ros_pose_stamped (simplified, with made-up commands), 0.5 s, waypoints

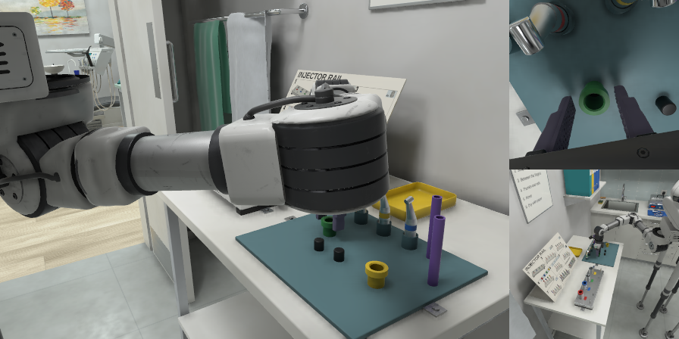R 677 -75 34, 0 0 -100, -23 -97 0, 46. Base. Camera 155 -544 370, 57 76 -32, 79 -61 -5
pose: {position: {x: 0.6772, y: -0.0750, z: 0.0344}, orientation: {x: -0.993, y: 0.118, z: 0.000, w: 0.001}}
gripper: {position: 0.0458}
base: {forward: 0.0000, left: 0.0000, turn_left: 0.000}

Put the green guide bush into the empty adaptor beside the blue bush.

pose: {position: {x: 0.6771, y: -0.0748, z: 0.0364}, orientation: {x: -0.993, y: 0.118, z: 0.000, w: 0.001}}
gripper: {position: 0.0242}
base: {forward: -0.0001, left: -0.0001, turn_left: 0.000}
